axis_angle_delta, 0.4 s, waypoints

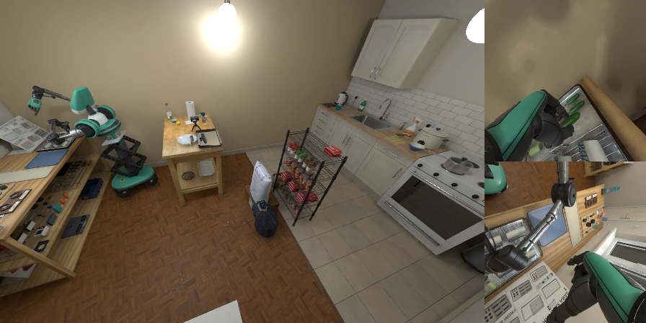R 536 32 1239, 70 -22 -69, -16 88 -44, 72, tips 15 -12 123, 15 105 124, 6 43 74, -10 40 66, -21 40 59. L 527 -138 906, 10 -8 -99, -14 99 -9, 5, tips 16 -34 124, 16 -62 126, 7 -45 63, -10 -43 56, -22 -41 51. Base. Camera -1215 1975 1978, -17 -76 -63, -98 18 5

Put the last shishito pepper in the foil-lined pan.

right position: 0.0 0.0 0.0
left position: -0.1 -2.8 -2.4; rotation: -0.94 -0.34 0.00 0.9; gripper: 0.0; thumb: 0.1 -1.0 -0.3; index: 0.1 1.0 -0.3; ring: 0.0 0.0 0.0; little: 0.0 0.0 0.0
